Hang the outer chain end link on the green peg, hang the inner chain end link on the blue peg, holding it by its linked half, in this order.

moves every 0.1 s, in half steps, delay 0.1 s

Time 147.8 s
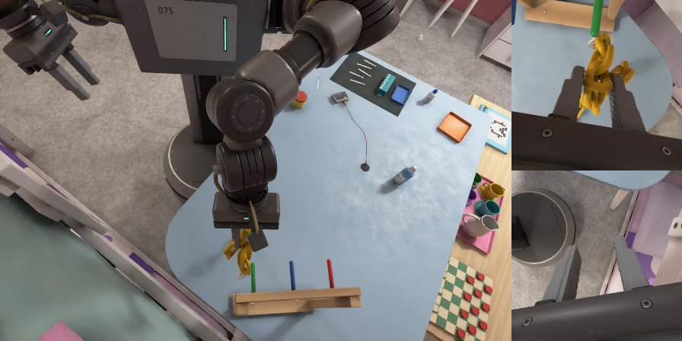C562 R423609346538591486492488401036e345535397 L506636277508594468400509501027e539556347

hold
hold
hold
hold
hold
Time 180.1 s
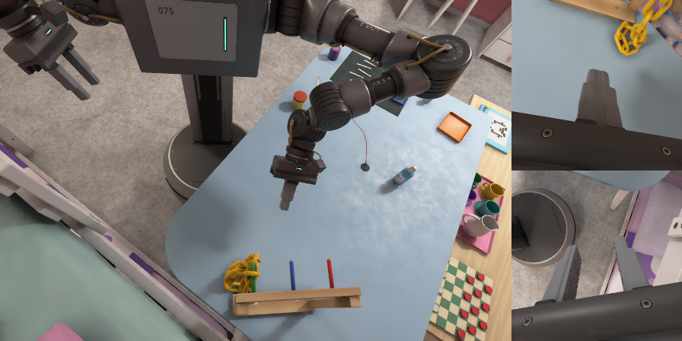C562 R423609346538591486492488401036e345535397 L531664306483566427402481505000e601591363

hold
hold
hold
L489510488498490499500
L477524474497480497510
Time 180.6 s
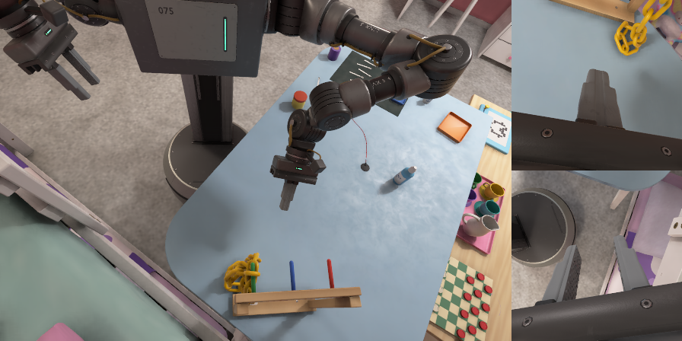C562 R423609346538591486492488401036e345535397 L531664306484566427402480504000e599591361

L463538458495472496507
L455542452493466496509
L452544448493462496500
L452544448491460495506
L452546448491460495500e293516443
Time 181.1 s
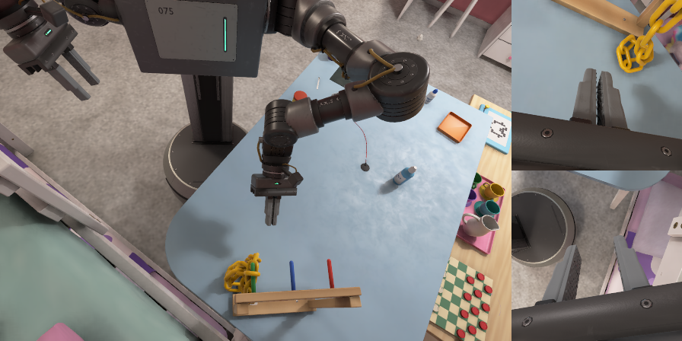C562 R423609346538591486492488401036e345535397 L521674295506563422404483479010e558589337

L454546449491460495503e307518466
L454544449491460495500e322524486
L454542453490462497500e351542498
L462534462492468498500e389548504
L471526472494476498500
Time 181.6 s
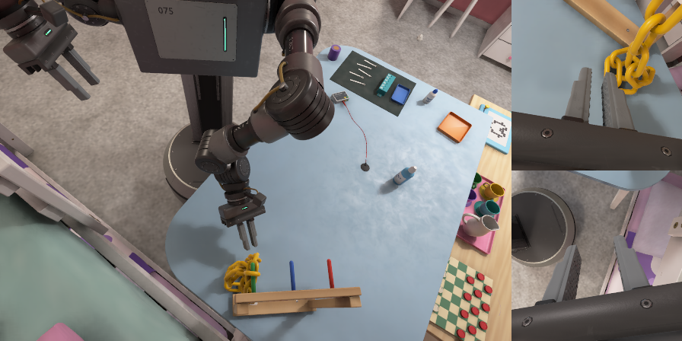C562 R423609346538591486492488401036e345535397 L509685283533556424415483450013e518597333

L485514487498486499500
L495506496
hold
hold
hold
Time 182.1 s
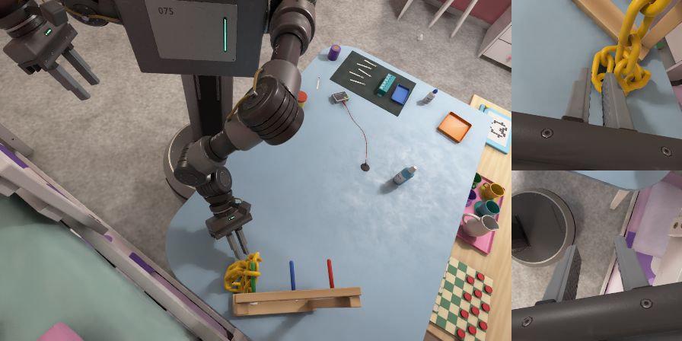C562 R423609346538591486492488401036e345535397 L507688280540555427419483443013e514601333

hold
hold
L505506491503500499500
L513514481503500497500
L518520472505500497500
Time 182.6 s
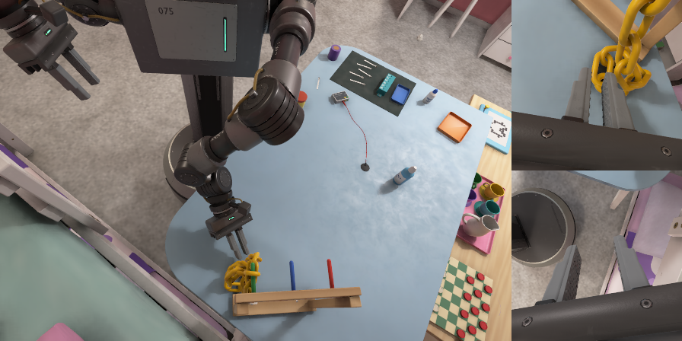C562 R423609346538591486492488401036e345535397 L507688279540555427419484443013e515602333

L520522471505500497500
L517518474
L510516482e518520497
L506512489e518520495
L504508493e518518497
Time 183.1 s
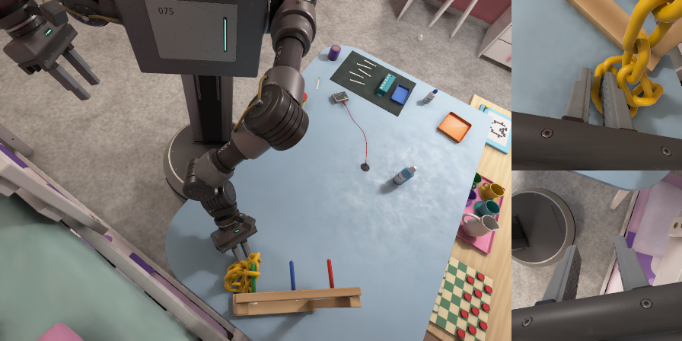C562 R423609346538591486492488401036e345534396 L511693273541557429419487443013e519606332

L504506495
hold
hold
hold
hold
